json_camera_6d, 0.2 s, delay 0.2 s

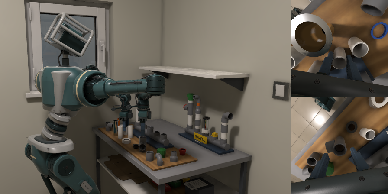R -14 192 1518, -1 99 17, 5 -17 99, 54. L -135 214 1847, -1 98 18, 32 -16 93, 31. Base. Camera 568, 1 -99 -17
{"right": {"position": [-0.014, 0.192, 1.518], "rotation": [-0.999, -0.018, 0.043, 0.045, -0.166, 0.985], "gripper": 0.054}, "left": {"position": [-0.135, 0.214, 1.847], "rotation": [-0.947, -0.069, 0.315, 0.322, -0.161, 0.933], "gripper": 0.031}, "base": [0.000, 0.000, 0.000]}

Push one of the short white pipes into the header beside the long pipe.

{"right": {"position": [-0.014, 0.192, 1.517], "rotation": [-0.999, -0.018, 0.043, 0.046, -0.166, 0.985], "gripper": 0.054}, "left": {"position": [-0.133, 0.170, 1.838], "rotation": [-0.944, -0.071, 0.323, 0.331, -0.161, 0.930], "gripper": 0.000}, "base": [0.000, 0.000, 0.000]}
